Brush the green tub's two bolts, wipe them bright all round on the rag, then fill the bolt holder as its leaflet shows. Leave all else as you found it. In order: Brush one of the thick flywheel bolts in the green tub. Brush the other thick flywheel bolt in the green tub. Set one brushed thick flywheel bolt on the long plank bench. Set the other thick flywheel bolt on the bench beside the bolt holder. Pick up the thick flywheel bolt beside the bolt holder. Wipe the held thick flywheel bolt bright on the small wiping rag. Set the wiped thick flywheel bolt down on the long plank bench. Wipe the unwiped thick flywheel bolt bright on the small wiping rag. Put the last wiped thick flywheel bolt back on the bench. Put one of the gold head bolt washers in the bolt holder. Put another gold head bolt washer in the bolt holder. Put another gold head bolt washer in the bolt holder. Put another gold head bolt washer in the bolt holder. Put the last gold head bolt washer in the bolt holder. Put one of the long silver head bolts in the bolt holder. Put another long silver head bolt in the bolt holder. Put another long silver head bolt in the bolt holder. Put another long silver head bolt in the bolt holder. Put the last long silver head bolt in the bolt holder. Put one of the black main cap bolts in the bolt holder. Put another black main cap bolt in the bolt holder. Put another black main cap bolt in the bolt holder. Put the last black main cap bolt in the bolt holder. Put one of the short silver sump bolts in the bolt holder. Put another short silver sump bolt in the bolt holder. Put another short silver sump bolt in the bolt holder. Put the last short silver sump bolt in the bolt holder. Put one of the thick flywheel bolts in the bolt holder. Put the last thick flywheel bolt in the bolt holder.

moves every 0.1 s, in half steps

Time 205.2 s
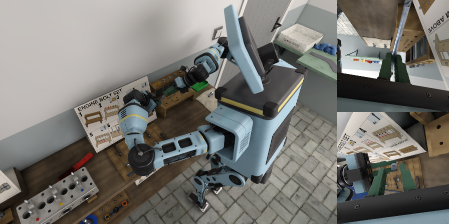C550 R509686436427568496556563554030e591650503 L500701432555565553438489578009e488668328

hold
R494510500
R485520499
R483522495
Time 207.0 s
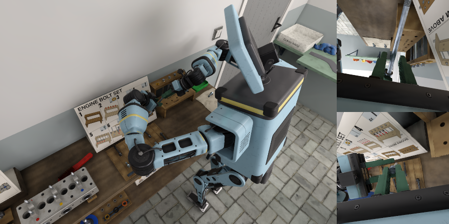C550 R506690435427568497556563554013e589654501 L500701432555565553438489578026e488668328

L495494493
L486484486
R498492507502498499500 L487474475499512509495
R495482517507492495500 L495468463499530522500
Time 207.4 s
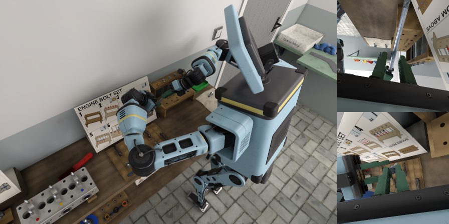C550 R506690435427568497556562555013e589653502 L498698429555566551441488580021e489666327

R488464536515480488500 L507468461500544530500
R481442560524470483500 L519474463500550534500
R477424572527462480500 L524484466499552537500
R477418577530458478500 L522496468499554537500e494482517
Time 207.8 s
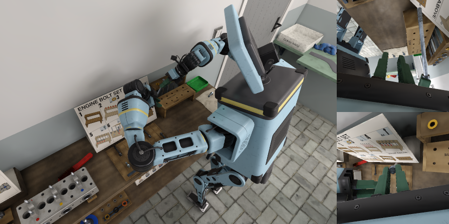C550 R502678447437578494549546574013e592643503 L501692421551580531477478595021e487663330

R478418578532458478500 L521514469499554537500
R476418579534458477500 L520536467499552537500
R475422577532458478500 L518560468498550535500
R480430567527464480500 L514574474500544530500
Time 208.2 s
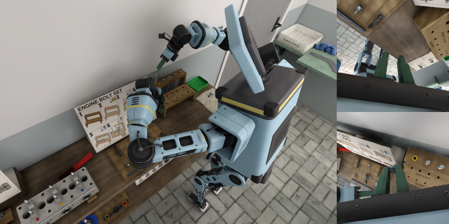C550 R497660464454589496527518595013e590633496 L506699414536592512523479595021e487662332

R483440559524470483500 L513582478499540526500
R487462545519476489500 L513594478499540526500
R490488531514484493500 L513608478500542530500e502524499
R494502519509492495500 L513614478500542530500e503528501
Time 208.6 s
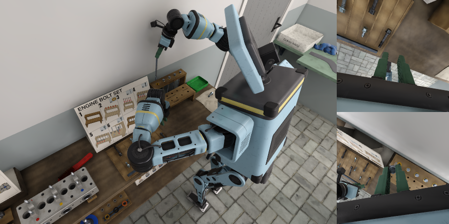C550 R494652474464593501510503599013e585628486 L509720409518598503555488583021e487667331

R498500507504496499500 L513610478500542530500e503536503
L511586483500534523500e502530506
L509556488501522515500e503522503
L502528495501510508500e503512501
